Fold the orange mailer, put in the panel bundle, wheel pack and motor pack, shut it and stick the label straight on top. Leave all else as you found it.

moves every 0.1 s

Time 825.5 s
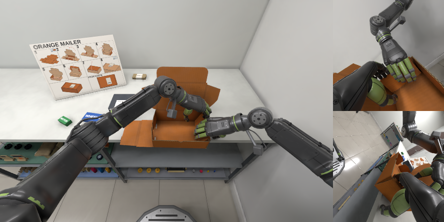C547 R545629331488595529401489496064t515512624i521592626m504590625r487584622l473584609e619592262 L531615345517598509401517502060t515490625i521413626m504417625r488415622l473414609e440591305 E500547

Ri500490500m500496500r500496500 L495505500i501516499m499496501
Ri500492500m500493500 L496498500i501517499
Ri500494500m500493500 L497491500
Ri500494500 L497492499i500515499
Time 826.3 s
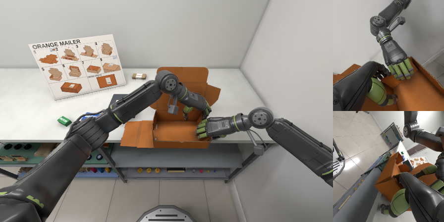C547 R545629331488595529401489496053t515513624i521580626m504581625r487580622l473583609e619592261 L530613344511599508401511501057t515490625i521421626m504415626r488415622l473414609e440588306 E500547

Rr500501500
hold
R500499498
hold
R499499498i500499499
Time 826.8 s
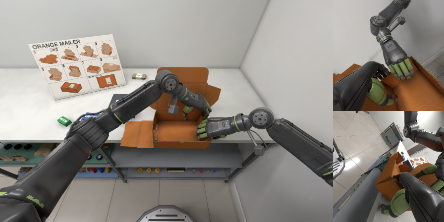C547 R545629330488595529401489496053t515513624i521580626m504581625r487581622l473583609e619592261 L530613344510599508401510502059t515490625i521417626m504416625r488415622l473414609e440588305 E500547

hold
hold
Ri500499500
hold
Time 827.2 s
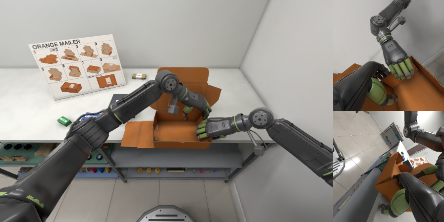C547 R545629330488595529401489496053t515513624i521580625m504581625r487581622l473583609e619592261 L530613344510599508401510502059t515490625i521417626m504416625r488415622l473414609e440588305 E500547

R499499499501501499500t500505500i500500501m500495500r500495500l500496500
R499500498501503497500
R498501497501504497500t500505500m500495500r500495500l500496500
R497500498500502497500t500504500m500501500r500495500l500496500
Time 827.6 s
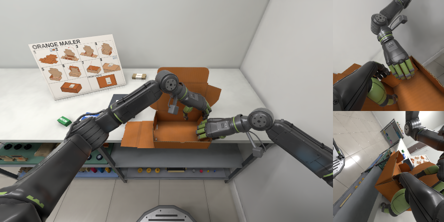C547 R545630330492595530400491500047t515517624i521580626m504578625r487577622l473579609e619591260 L530613344511599508401510502059t515490625i521417626m504416625r488415622l473414609e440588306 E500547

R497500498498500498500t500504500r500495500l500496500
R497500499498500499500r500499500l500496500
R497500499498500500500t500503500l500496500
R498500498497500500500t500503500l500496500
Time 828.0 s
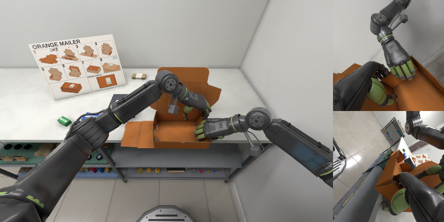C547 R544630330493596528400493500043t515521624i521580626m504579625r487575622l473574609e618592262 L530613344510599508401510501059t515490625i521417626m504416625r488415622l473414609e440588305 E500547

R498500498t500503500l500495500
Rt500503500l500496500
Rt500503500l500495500
Rt500503500l500500499
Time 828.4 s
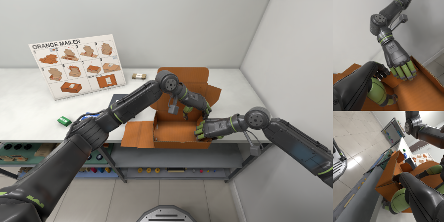C547 R544630329493596526400493500040t515525624i521580626m504579625r487575622l473569609e618592263 L530613344511599508401510502059t515490625i521417626m504416625r488415622l473414609e440588305 E500547

Rt500499500i500499500l500507500
R500499499t501509498i500493499m500496500r500498499l500507500
R501499499t502523493i500486498m500492499r501496499
R503499499501500501500t504535485i500479496m500489498r501495499l500499500
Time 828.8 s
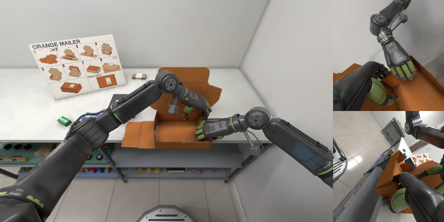C547 R544630329493596526400493500025t516534622i521575625m504575625r487573621l473576609e618592262 L530613344510599508401510502059t515490625i521417626m504416625r488415622l473414609e440588305 E500547

R503499499503500502500t503529485i499481495m500491497r500495499l500498500
R503499499504500503500t502524488i499479494m500490497l500498500
R502499499504501502500m500491497r500496499l500498500
R501499499i500481495m500491498r500496500l500498500
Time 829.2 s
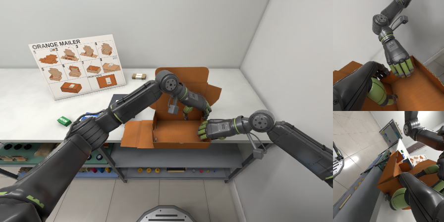C547 R546630329489595530401489500005t516546619i520566624m504567623r488569620l473573609e620591259 L530613344510599508401510502059t515490625i521417626m504416625r488415622l473414609e440588306 E500547

Rt503521489i500482494m500492498r500496500l500498500
R500499499i500482494m500492498r500496499l500498500
Rt503523488m501492497r500495499l500498500
Ri500482494m501491497l500498500
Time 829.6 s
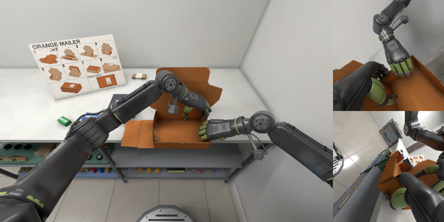C547 R546630329490595531401489500004t516546620i520565624m504566624r487567621l473571609e620591259 L530613344510599508401510501059t515490625i521417626m504416625r488415622l473414609e440588305 E500547

Ri500482494l500498500
R499499499499500500500 L504499499499499496500
R500499499497500500500t502524487i499481493m500491497r501495499l500498500 L513499499497499490500
R500500499496500501500 L520500499495498485500
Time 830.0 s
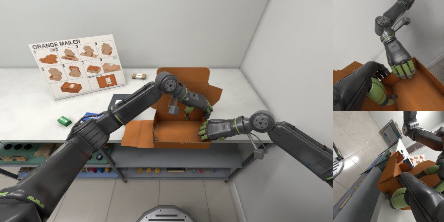C547 R546631329489595528401489500003t517546620i521564624m505565624r488566621l473569609e620591259 L533613344517598506402517500059t515490625i521417626m504416625r488415622l473414609e441590305 E500547

R500500499496500501500 L522500499495498484500
R499499499497500501500i500480493m500490496r500494498l500498500 L516500499496499488500
L507499499498499494500
R499499499
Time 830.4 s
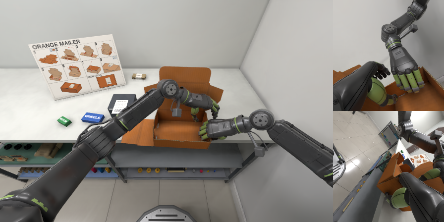C547 R546631329488596524401487500003t517546621i520564625m504565624r488565621l472567609e619592260 L541613344534594501406534496059t515490625i521417626m504416625r488415622l473414609e444595302 E500547

R499499499500500500500l500497500
hold
Lt499507500i500514500m500511501r500513500l498509501
Rl500497499 Li502508502m499508503r497510502l498516502
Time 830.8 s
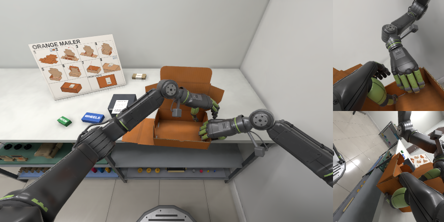C547 R546631329488596524401487500003t517546621i520564625m504564624r487564621l472565609e619592260 L541613344534594501406534496057t515492625i521420626m504419625r488419622l472416610e444595302 E500547

Li502517498m500516496r498517497l499516501
Li501517497m501516495r500516496l501516499
Li500517496m501516494r502516495l503515498
Li498516494m501515493r502515493l504514497
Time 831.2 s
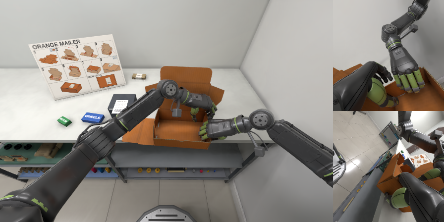C547 R546631329488596524401487500003t517546621i520564625m504564624r487564621l472565609e619592260 L541613344534594501406534496044t514497625i523439624m505437622r486438619l471436610e444595302 E500547

Rt501524487l501498500 Li498515493m500514492r502514493l505513496
Li498515492m500513491r502513492l505513495
Li498513491m500512490r502512491l505512494
Li499509493m500511489r502512490l505512493
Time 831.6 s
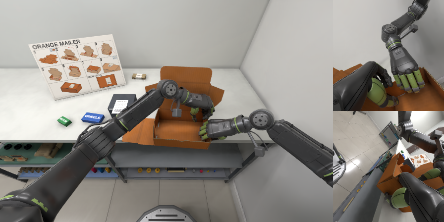C547 R546631329488596524401487500003t517546621i521564625m504564624r487564621l473565609e619592260 L541613344534594501406534496023t514497625i520461614m505457610r489458608l478456604e444595302 E500547

Li499505494m500510488r501511489l504511492
Li500503495m500509488r501510489l505510491
Rt500523487 Li500503496m501508488r501509488l504507493
Rt499519491i500483494m500492497 Li500502495m501506488r501508488l503504494
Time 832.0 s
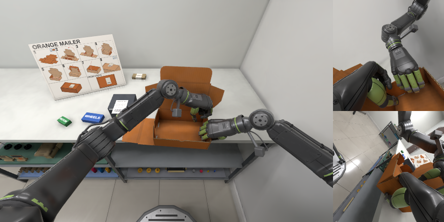C547 R546631329488596524401487500003t517546621i521564625m504564624r487564621l473565609e619592260 L541613344534594501406534496014t514497625i519467607m505469596r491471595l481468595e444595302 E500547

R499499500500498500500t498515493i500485495m500493497l500499500 Li500502496m500503491r501505489l503502495
R499499500500497500500t498513494i500487495m501494497r501497499 Li500501496m500501493r500503491l503501496
R499498499501497500500t497511495i499488496m501495498 Li500501495m500499494r500501493l503500496
R500498499501496500500t497510496 Li499501495m500499495r500500494l503500496
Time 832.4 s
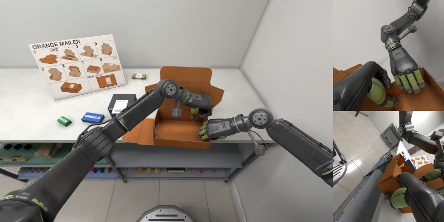C547 R546631329487596523401488497003t516545621i521564625m504564624r488563620l472564609e619592261 L541613344534594501406534496012t514498625i519470600m506472583r492476582l482473587e444595302 E500547

R500498499500496501500t497509496i500489496m500496498r500498499 Li499501495m500498495r500499495l503500496
R499499499r500499500l500499500 Li500501495m500498495r500499495l502500496
R499499499500499500500t497509496 Li500501495m500498496r500499495l502499496
Rt497509497i500490497 Li500500495m500498496r499498495l502499496
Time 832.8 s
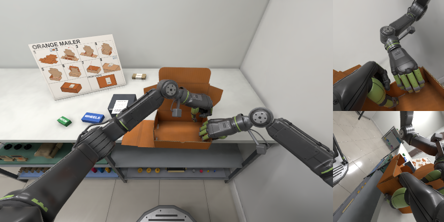C547 R546631329486596523401487493004t516545621i521564625m504564624r488563621l472564609e618592262 L541613344534594501406534496012t514497625i519471593m506470576r492475575l482474581e444595302 E500547

Li500500496m500497496r499498495l502499496
Rm500496499l500499500 Li500500496m500497496r499498496l502500495
Rt498510496r500498499 Li500500495m500497496r499498496l502499495
Rl501498500 Li500499495m500497496r499498496l502499495
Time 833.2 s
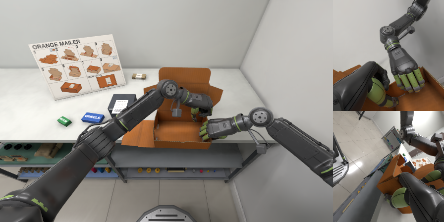C547 R546631329486596523401487493004t516544622i521564625m504563624r488563621l472563609e618592262 L541613344534594501406534496014t514497625i519471587m506466571r491472569l482473575e444595302 E500547

R498499500 Li500499496m500497496r500497496l502499495
Li500499496m500497497r500497496l502499495
Li500499496m500497497r499497497l502499495
Li500499496m500497497r499497497l501499496
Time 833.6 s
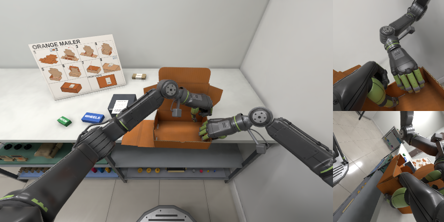C547 R546631329486596523401487493004t516544622i521564625m504563624r488563620l473563610e618592262 L540613344534594501406534496016t514497625i519470582m506462566r491469564l482472570e444595302 E500547

Li501498496r499497497l501498496
L499500498500501501500i500499498
L501505497498501505500i500499498r500498498l501499498
L503510496495502510500i500499497r500498499l501499497
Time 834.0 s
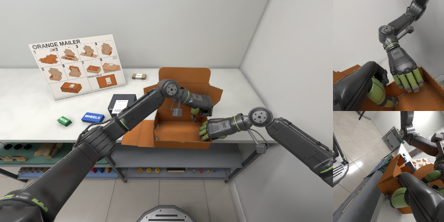C547 R546631329486596523401487493004t516544622i521564625m504563624r488563620l473563610e618592262 L541614343531595500405531497018t514497625i519468577m505460564r491465560l481470565e445595302 E500547

L504513495494502512500r499498499
L503513495495502511500i500499498r499498499l501499498e513484508
L501511497497501507500t499502500i500499498l501499498e506488506
R499500499 L499510499i500499498l501499498e501495503
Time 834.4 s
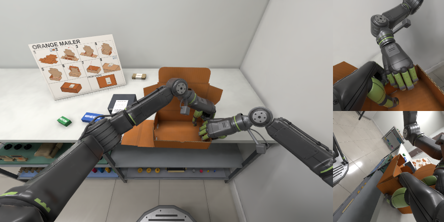C547 R546631329486596523401487493004t516544622i521564625m504563624r488563620l473563610e618592262 L541620342516598492401516497020t514498625i519466574m505460564r490462559l481469563e450589305 E500547

L499510499t500501500i501499498l501499498
L499508499t500499500i501499498l501499498
L499505499t500498500i500499498l500499498
Lt500500499i500499498m500500501l500499498
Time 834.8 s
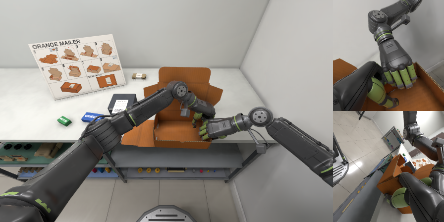C547 R546631329486596523401487493004t516544622i521564625m504563624r488563620l473563610e618592262 L542623342516598492401516497021t514498625i520465571m505460563r490462558l481468561e450589305 E500547

Lt500504499i500498498m500500502l500499498
Lt500503500m500500503l501498498
Rt498508497r500499500l500499499 Lt503502500i500499499l501499499
Rt499506498i499492498r500500501 L498505499t502501500i500499499l501499499
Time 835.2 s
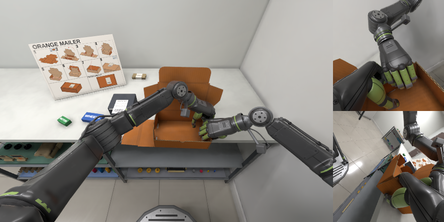C547 R546631329486596523401487493004t516544622i521564625m504563624r488563620l473563609e618592262 L542623342516598492401516497025t515501624i520463569m505460563r490462558l480466559e450589305 E500547

R499501499t499505498i499493498m500497499 L498507499t500503500i500499499
Rt499504499m500498499r500499500 L498509499t499504499i500499499
Rt499504499i500494498l501500500 L498511499t499504499i500499499l501499499
R499502500i500495498 L498513499t499504499i500499499
